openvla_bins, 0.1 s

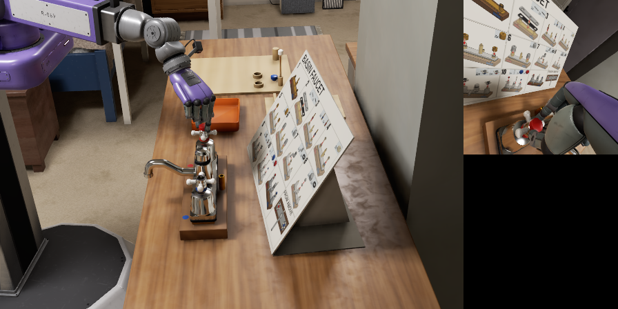R -67 -69 1408, 4 87 50, 64 36 -68, 1, tips 15 32 122, 16 63 122, 7 32 70, -8 28 64, -17 31 56. Camera 824, -4 -85 -53

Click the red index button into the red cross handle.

128 128 128 128 128 129 0 127 123 130 127 133 129 128 128 128 128 128 128 128 128 128
